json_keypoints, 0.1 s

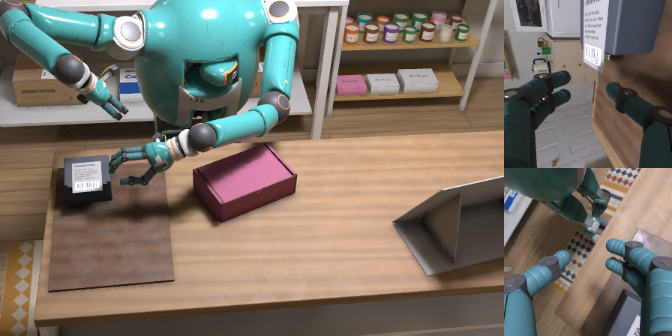R 273 -306 191, -37 45 -81, 89 41 -18, 39, tips 0 -28 145, 12 27 146, -12 28 146. L 484 -329 131, -11 -90 -43, 6 42 -90, 38, tips 0 28 145, 12 -27 147, -12 -27 146. Base. Camera 1855 -446 1373, -70 24 -67, 29 96 5
{"right": {"points": [317.9, -360.7, 288.7, 247.3, -318.3, 196.6, 299.6, -294.0, 186.3], "thumb": [0.0, -28.2, 145.0], "index": [11.5, 27.5, 146.3], "middle": [-11.5, 27.5, 146.2]}, "left": {"points": [497.5, -221.3, 182.1, 486.2, -316.8, 104.7, 482.7, -341.4, 157.5], "thumb": [0.0, 28.4, 145.2], "index": [11.5, -27.0, 146.7], "middle": [-11.5, -27.1, 146.4]}, "base": [0.0, 0.0, 0.000]}

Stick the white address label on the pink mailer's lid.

{"right": {"points": [317.6, -360.7, 289.3, 246.8, -318.5, 197.2, 299.6, -294.0, 186.8], "thumb": [0.0, -28.5, 145.0], "index": [11.5, 27.3, 146.4], "middle": [-11.5, 27.9, 146.3]}, "left": {"points": [502.3, -230.7, 137.2, 489.6, -337.4, 78.2, 487.4, -351.8, 125.9], "thumb": [0.0, 24.3, 145.2], "index": [11.5, -21.9, 146.7], "middle": [-11.5, -22.0, 146.4]}}
